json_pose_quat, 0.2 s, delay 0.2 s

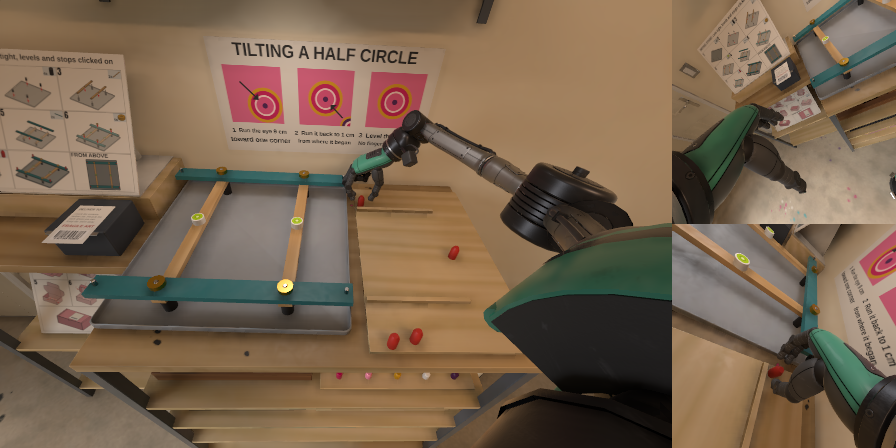R 571 -452 47, 1 0 -100, 67 74 1, 32, tips 15 23 124, 24 70 125, 6 70 125, -10 40 66, -22 39 60. L 398 323 218, 0 -1 -100, -93 37 0, 96, tips 15 12 123, 21 -106 124, 4 -106 125, -13 -107 122, -28 -104 102. Base. Head -33 38. Camera 111 -47 491, 60 -43 -67, -54 -84 5
{"right": {"position": [0.571, -0.452, 0.047], "rotation": [0.003, 0.362, 0.932, 0.002], "gripper": 0.032, "thumb": [0.015, 0.023, 0.124], "index": [0.024, 0.070, 0.125], "middle": [0.006, 0.070, 0.125], "ring": [-0.010, 0.040, 0.066], "little": [-0.022, 0.039, 0.060]}, "left": {"position": [0.398, 0.323, 0.218], "rotation": [0.004, 0.562, -0.827, 0.003], "gripper": 0.096, "thumb": [0.015, 0.012, 0.123], "index": [0.021, -0.106, 0.124], "middle": [0.004, -0.106, 0.125], "ring": [-0.013, -0.107, 0.122], "little": [-0.028, -0.104, 0.102]}, "base": [0.000, 0.000, 0.000], "head": [-0.574, 0.663]}

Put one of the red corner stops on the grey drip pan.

{"right": {"position": [0.572, -0.453, 0.035], "rotation": [0.003, 0.363, 0.932, 0.002], "middle": [0.006, 0.070, 0.126], "little": [-0.021, 0.039, 0.059]}}
